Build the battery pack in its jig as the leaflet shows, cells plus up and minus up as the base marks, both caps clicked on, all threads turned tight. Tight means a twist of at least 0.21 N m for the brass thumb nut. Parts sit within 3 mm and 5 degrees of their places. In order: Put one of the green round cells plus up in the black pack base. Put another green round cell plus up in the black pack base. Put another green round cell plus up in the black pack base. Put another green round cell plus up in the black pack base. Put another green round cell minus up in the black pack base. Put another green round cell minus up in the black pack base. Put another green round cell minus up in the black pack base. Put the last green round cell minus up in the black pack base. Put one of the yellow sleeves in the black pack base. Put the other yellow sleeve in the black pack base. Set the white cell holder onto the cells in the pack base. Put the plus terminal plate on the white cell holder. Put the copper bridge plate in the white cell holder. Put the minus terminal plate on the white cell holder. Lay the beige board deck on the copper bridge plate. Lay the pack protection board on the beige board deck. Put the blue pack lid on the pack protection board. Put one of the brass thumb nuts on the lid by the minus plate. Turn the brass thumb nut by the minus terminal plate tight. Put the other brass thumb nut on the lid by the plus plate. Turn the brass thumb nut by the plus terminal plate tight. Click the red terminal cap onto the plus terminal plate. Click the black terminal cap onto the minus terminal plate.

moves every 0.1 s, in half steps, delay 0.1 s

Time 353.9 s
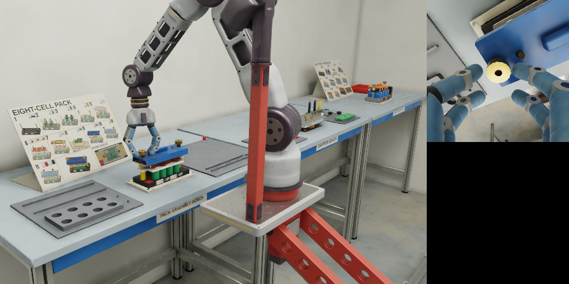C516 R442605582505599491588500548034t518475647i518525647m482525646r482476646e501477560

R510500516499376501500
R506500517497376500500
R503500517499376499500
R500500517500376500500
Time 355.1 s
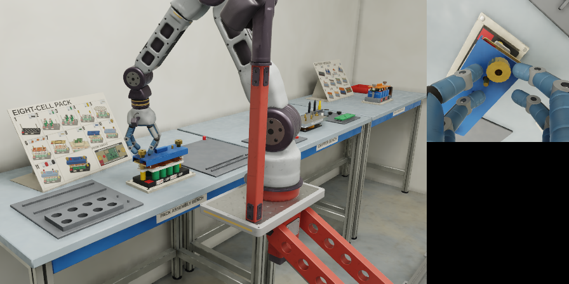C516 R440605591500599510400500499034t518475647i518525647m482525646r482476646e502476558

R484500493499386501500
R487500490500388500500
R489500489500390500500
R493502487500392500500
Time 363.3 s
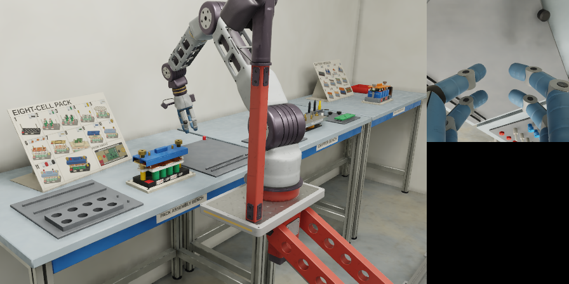C516 R476609679525597506472501596026t519479647i518521647m482521647r482479647e504499606

R537526619503498494500
R539526619503498494500
R537528619504498493500
R538524615504498493500
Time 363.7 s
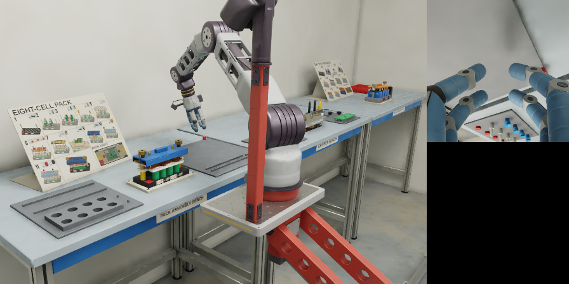C516 R485614703529596508471501596026t519479647i518521647m482521647r482479647e505516621

R534524608503498494500
R528526582503498497500
R518528552503498497500
R507518524
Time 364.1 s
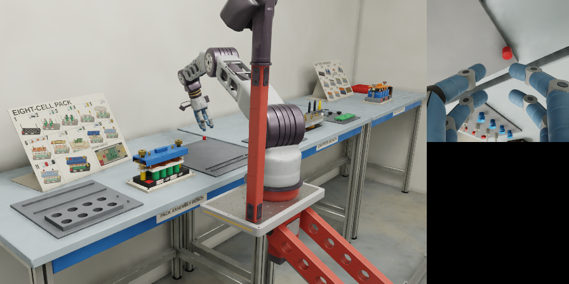C516 R493619725532594509470501595026t519479647i518521647m482521647r482479647e507538634

R501510510
hold
hold
R499518496
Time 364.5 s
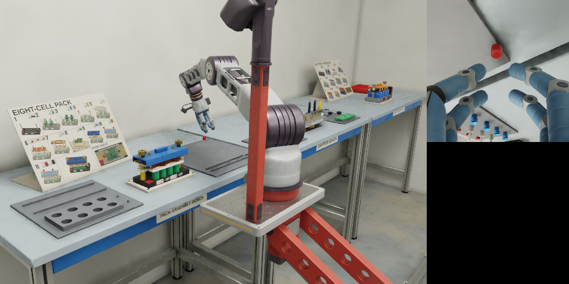C516 R494622728533594510469500595026t519479647i518521647m482521647r482479647e507544636

R499536496500498500500
R499544496
R499536499
R499522499
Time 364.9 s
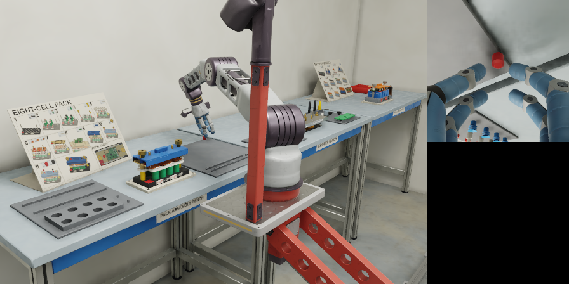C516 R493628727533594511469500595026t519479647i518521647m482521647r482479647e507545636

hold
hold
Rt500502500i500498500m500498500r500502500
Rt500505500i500495500m500495500r500505500
hold
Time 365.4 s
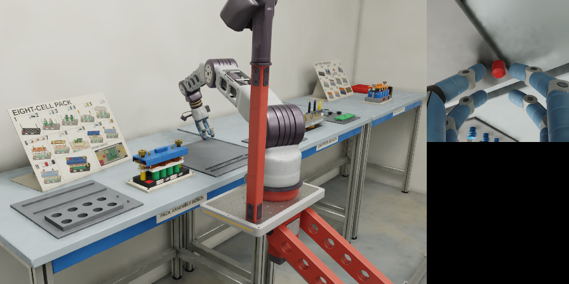C516 R493630727533594511469500595025t519479647i518521647m482521647r482479647e507546636

Rt500505500i500495500m500495500r500505500
Rt500505500i500495500m500495500r500505500
Rt500505500i500495500m500495500r500505500
Rt500501500i500499500m500495500r500505500
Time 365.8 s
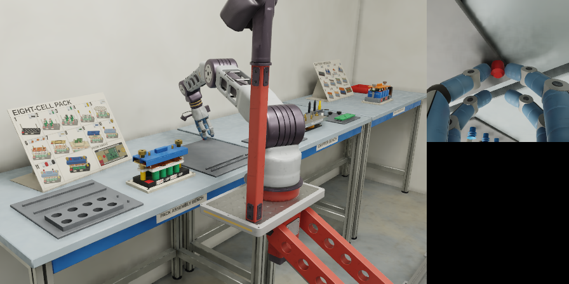C516 R493630727533594511469500595014t519485647i518516647m482515647r482485647e507546636

Rm500495500r500505500
Rt500500499i500500499m500495500r500505500
Rm500495500r500505500
Rm500495500r500505500
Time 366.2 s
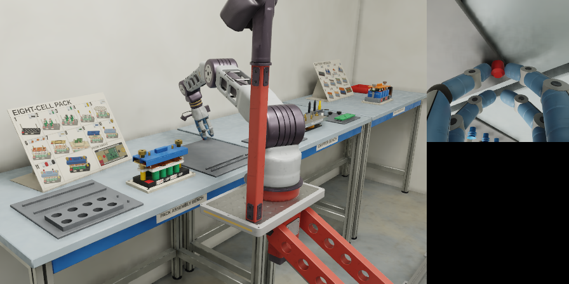C516 R493630727533594511469500595014t519486647i518516647m482510647r482490647e507546636

Rt500507498i500490497m500492497r500508497
Rt500517492i500476489m500479487r500521487
Rt500526486i500464479m500467476r500533476
Rt500527485i500462477m500466475r500534475
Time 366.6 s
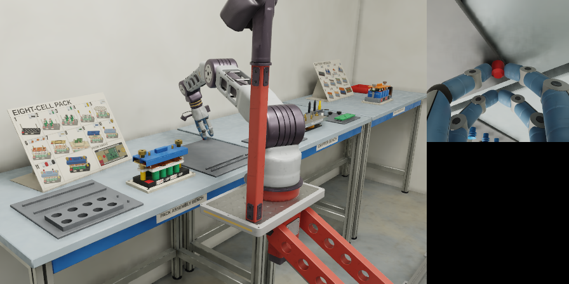C516 R493630727533594511469500595011t519487646i518514646m482506646r482494646e507546636

hold
hold
R499484493i500463477
R493468479501498501500
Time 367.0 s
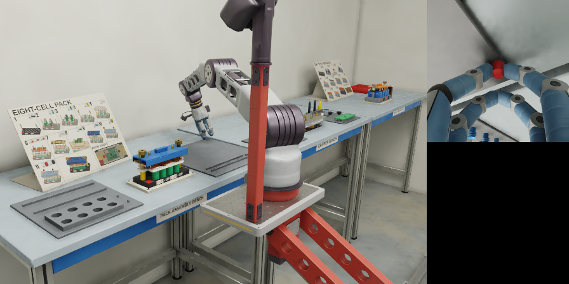C516 R493630727533594511469500595009t519488646i518513646m482505645r482495645e507546636

R482462448
R472470415500496500500
R465472391
R462470383497496500500
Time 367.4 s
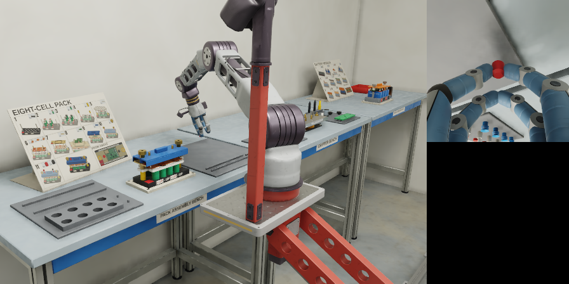C516 R489624714532594512466499594009t519488646i518513646m482505645r482495645e505530630

R461468378497496500500
R461468378499496501500
R462468377500496500500
R461470378499496499500
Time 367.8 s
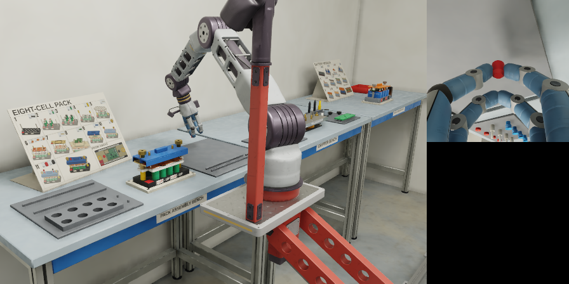C516 R480617689531594513464499593009t519488646i518513646m482505645r482495645e502510615

R459470377497496500500
R461470378497496500500
R461470378500496500500
R459470380500496500500
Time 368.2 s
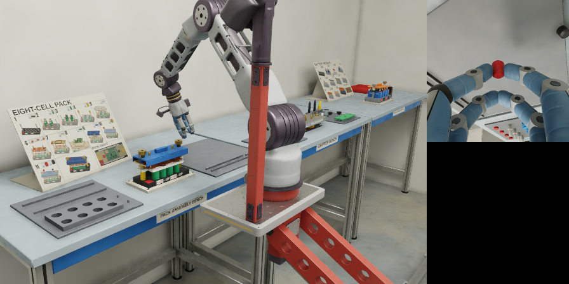C516 R472611664531594514460499592009t519488646i518513646m482505645r482495645e500496599

R461468378497496500500
R461470378497496500500
R461470378499496499500
R459470380499496499500
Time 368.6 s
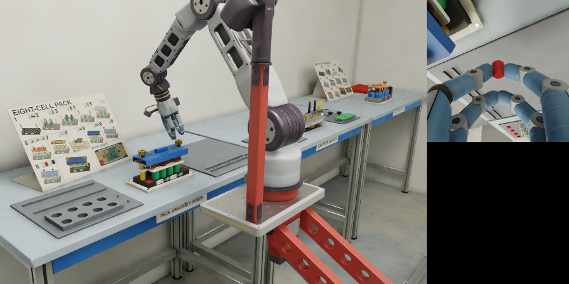C516 R463605639531594515457499590009t519488646i518513646m482505645r482495645e499486583

R459470380497496500500
R459470380499496501500
R461470381500496500500
R462474385499496499500
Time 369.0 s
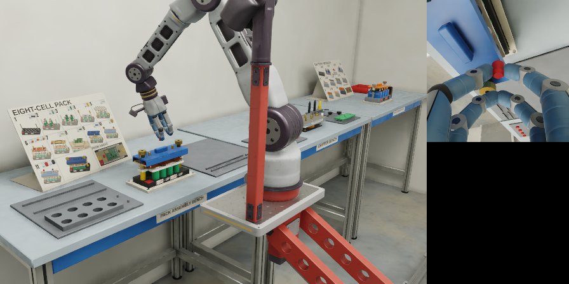C516 R455599613530594516454499589009t519488646i518513646m482505645r482495645e499480569

R469482404
R476496428499498501500
R486516458
R493530479
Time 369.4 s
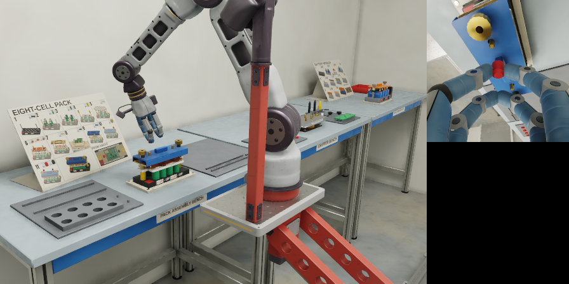C516 R449596595530594517452499588009t519488646i518513646m482505645r482495645e499478559

R497526494
hold
hold
hold
R500502500499500499500
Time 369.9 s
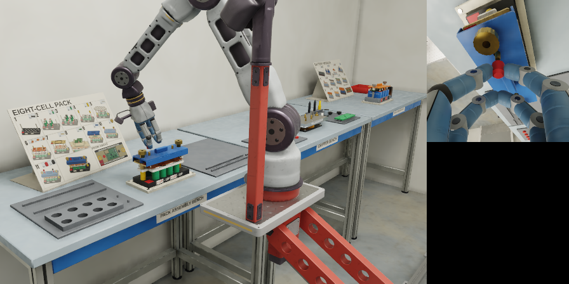C516 R448600594530594517452499588009t519488646i518513646m482505645r482495645e496479558

R500508500
R500512500
R501512499499500499500
R501512499
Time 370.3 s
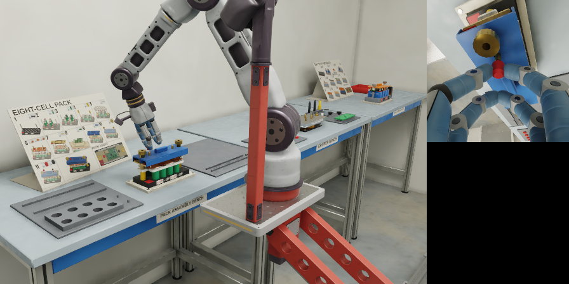C516 R448601594530594516452500588009t519488646i518513646m482505645r482495645e495480559

R500512500
R500510500
R500512500
R501512499
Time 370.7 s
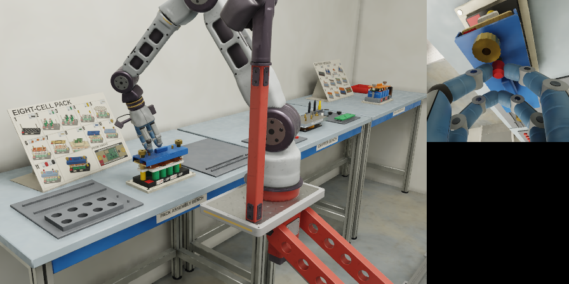C516 R448604593531594516452501588009t519488646i518513646m482505645r482495645e494481560

R500510500
R500506500
R500500500
hold
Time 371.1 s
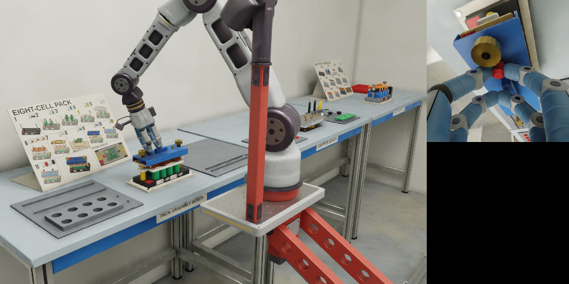C516 R448605593531594516452501588009t519488646i518513646m482505645r482495645e493481560

hold
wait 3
R500504500
R500510500
R500512500
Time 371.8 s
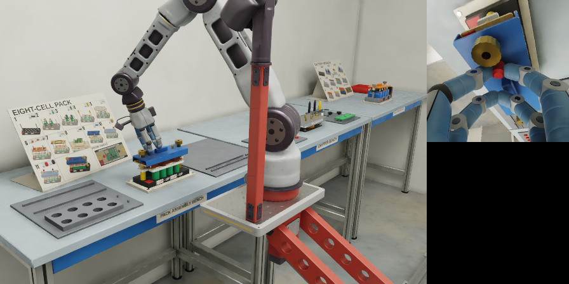C516 R448605593531594516452501588009t519488646i518513646m482505645r482495645e493481560

R501514499
hold
hold
R501512501
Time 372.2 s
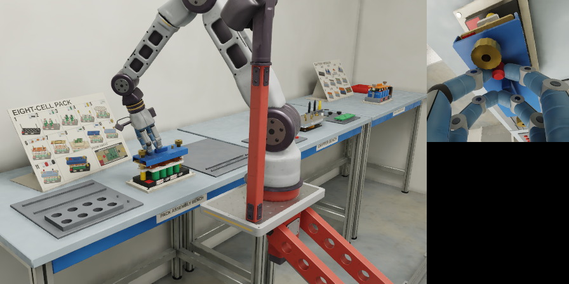C516 R448606593530594515452501588009t519489646i518513645m482505645r482495645e493481560

hold
Rt500519490i500471484m500474483r500526483
Rt500507497i500489496m500490495r500510495
R503514500t500499500i500500501m500500501r500500501
R503512500m500501500r500499500
Ri500501500
R500508500t500499500m500502501r500501499
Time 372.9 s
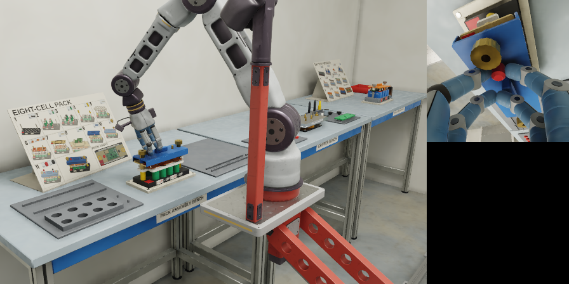C516 R448606593530594516452501588013t519487646i518515646m482504645r482491647e492482560

Rt500497500i500502500m500505501r500500499
Rt500496500i500503500m500507502r500499499
Ri500504500m500508502
R500502500t500497500m500509502
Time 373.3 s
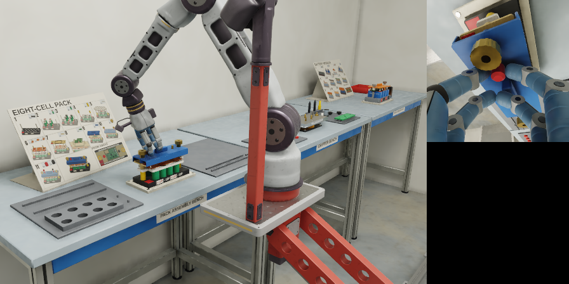C516 R448607593531594516452501588016t519484646i518516645m482505644r482490646e492482560

R499484501i500504501m500510503
R500464506500502500500m500510503
R503458523500510503500t500501500i500500501m500505502r500498500
R503468542501520504500i500498500m500504500r500494500
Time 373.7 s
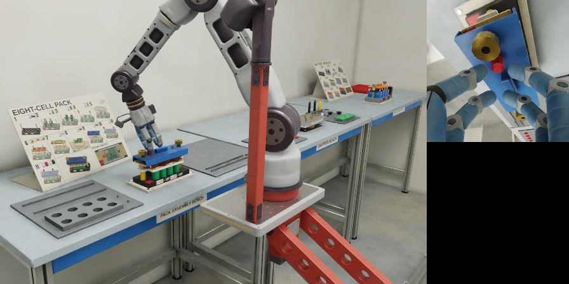C516 R448602594531594515454501589022t519482646i518520646m482514646r482490645e494481560

R506490571500532506500t500501501r500493501
R507510592500542508500t500498501i500501500m500505500r500492501
R510524606500548508500t500497501m500505501r500493501
R510526606501550507500t500497500
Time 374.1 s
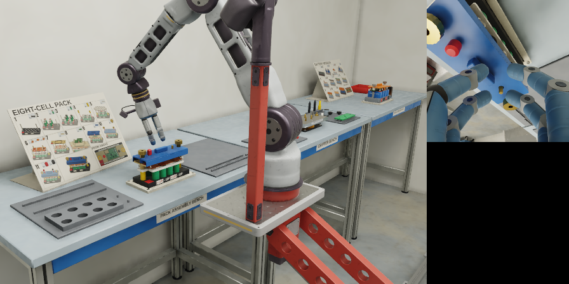C516 R450601610529595508477499597021t519482646i518519646m482518646r482483646e496481567

R510528606500552506500
R510526606500552506500i500501500m500501500
R511526608499550504500
R510526606500550503500
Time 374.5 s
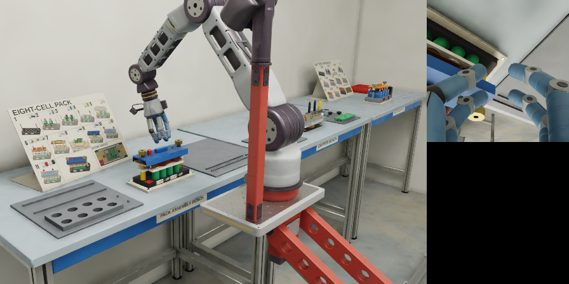C516 R452606631526597497514500599025t519479646i518520646m482521647r482479647e494489582

R510528606500550500500
R510528606499550499500
R511528608497550497500
R511528608497552497500
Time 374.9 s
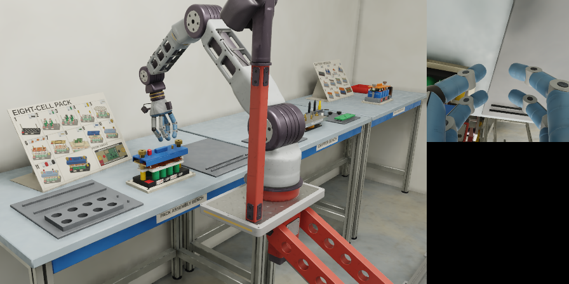C516 R454612653523596486549501587025t519479646i518521646m482521647r482479647e493500599

R510528606497552494500
R508528605497550494500
R510528600497546494500
R508526591496542493500
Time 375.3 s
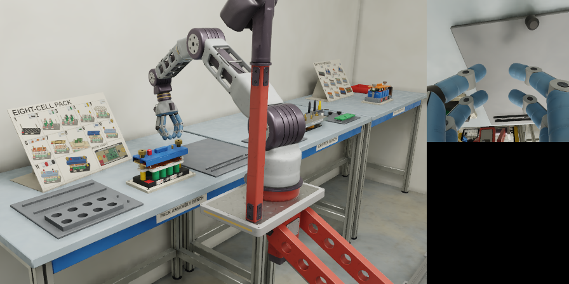C516 R457617675519595475577501564025t519479646i518521646m482521647r482479647e493519616

R506528565497530494500
R503528537499516496500
R501516516501506499500
R500508506
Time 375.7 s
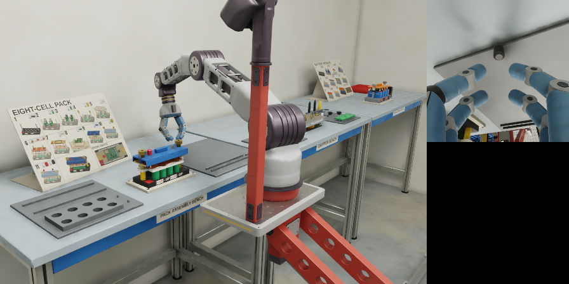C516 R458623687518594470588499548025t519479646i518521646m482521647r482479647e494538627

hold
R499500499500500500500
R500502500
R500516497
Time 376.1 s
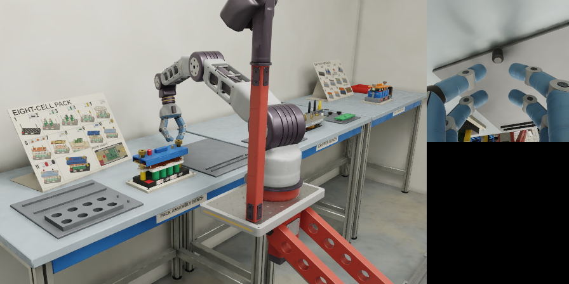C516 R458623687517594470588499548025t519479646i518521646m482521647r482479647e494539627

R501530496499500501500
R501536496
R501534499
R500520500
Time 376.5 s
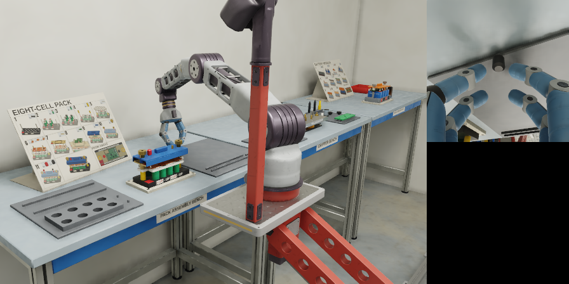C516 R458629686517594469588500548025t519479646i518521646m482521647r482479647e493541628

R500506500
R500500500501500501500
R500500500t500501500i500499500m500498500r500502500
Rt500505500i500496500m500495500r500505500
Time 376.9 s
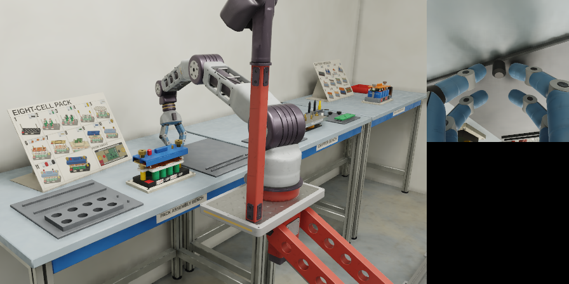C516 R458631686516594470588500548025t519479646i518521646m482521647r482479647e493542628

Rm500495500
Rt500505500i500496500m500495500r500505500
Rt500505500i500496500m500495500r500505500
Rt500504500i500496500m500495500r500505500
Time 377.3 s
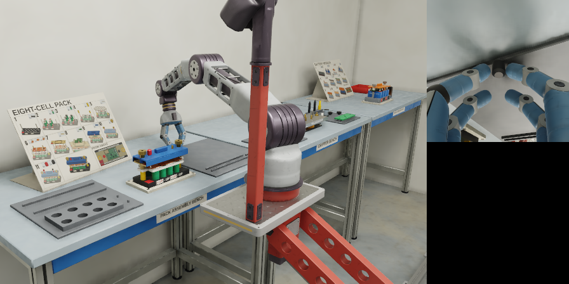C516 R458631686516594470588500548016t519485646i518517646m482516647r482484647e493542628

Rt500505500i500496500m500494500r500505500
Rt500499500i500501500m500494500r500505500
Ri500501500m500494500r500505500
Rm500494500r500505500
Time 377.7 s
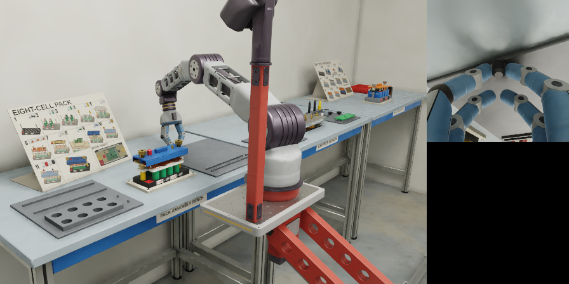C516 R458631686516594470588500548014t519486647i518516647m482509647r482490647e493542628

Rt500501500i500499500m500498500
Rt500512496i500484494m500486493r500514493
Rt500522490i500470485m500472482r500528483
Rt500528484i500461476m500463473r500536473
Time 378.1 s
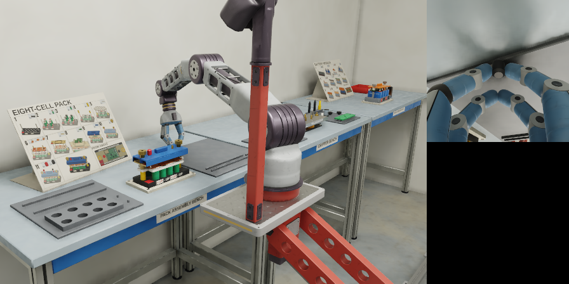C516 R458631686516594470588500548011t519488647i518515646m482505646r482494646e493542628

Rm500465474r500535475
Rm500465474
hold
Rm500465475
hold
R501498499
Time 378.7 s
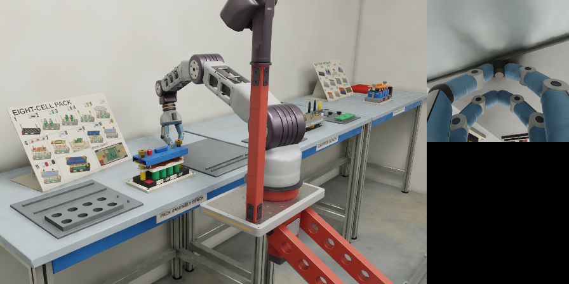C516 R458631686516594470588500548009t519489646i518514646m482504645r482495645e493542628

R501484493500502500500
R500466483500506500500
R502456456503516500500
R504456428503524500500
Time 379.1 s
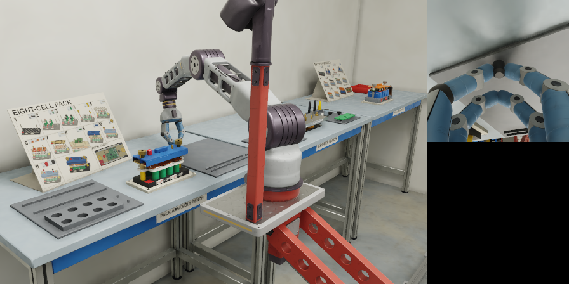C516 R458626684515594470589500545009t519489646i518514646m482504645r482495645e494538627

R506452407503530500500
R507452400501532501500
R506448395501534501500
R507450397501534501500
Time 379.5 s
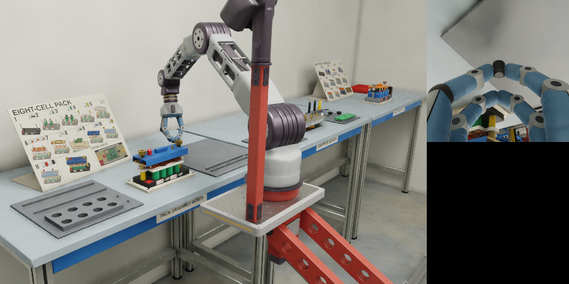C516 R459617664508595469597500525009t519489646i518514646m482504645r482495645e498514616

R506450395500534500500
R507450397500534500500
R504450397497534500500
R507450397497534500500
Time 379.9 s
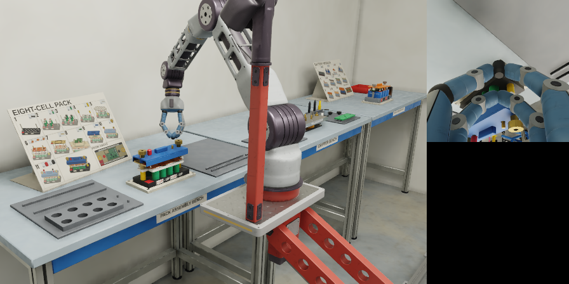C516 R460607643500595469600500500009t519489646i518514646m482504645r482495645e503495601

R506450395497534500500
R507450397497532500500
R506456407496530501500
R504464417494526500500
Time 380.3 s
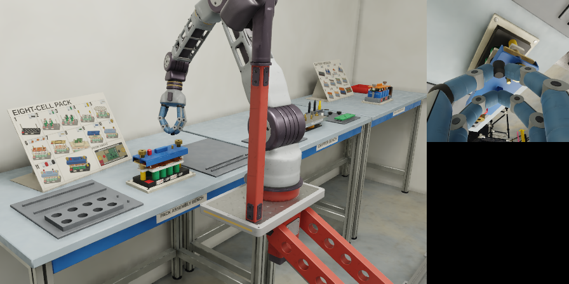C516 R461596621492595469597501476009t519489646i518514646m482504645r482495645e511481584

R504490436496520499500
R502516456497514500500
R503536477497508500500
R501538490
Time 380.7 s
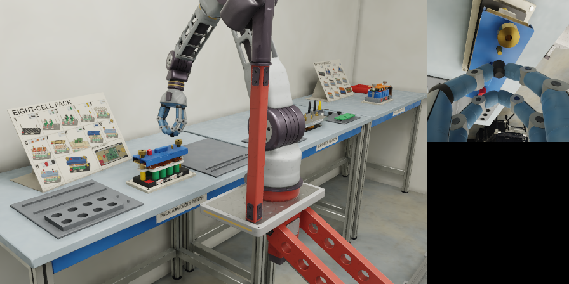C516 R461596609488594468593500463009t519489646i518514646m482504645r482495645e516475575

R500526497
R500510500
hold
hold
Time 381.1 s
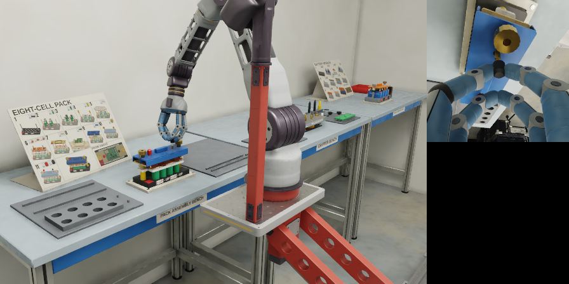C516 R461600608488594468593500463009t519489646i518514646m482504645r482495645e514477577

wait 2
R500502500
R500506500
R499510501
R499512501
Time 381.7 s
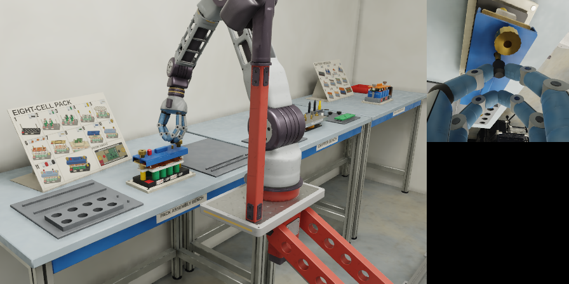C516 R461601609488594468593500463009t519489646i518514646m482504645r482495645e514477577

R499512501
R500512500
R500512500
R500512500501502501500
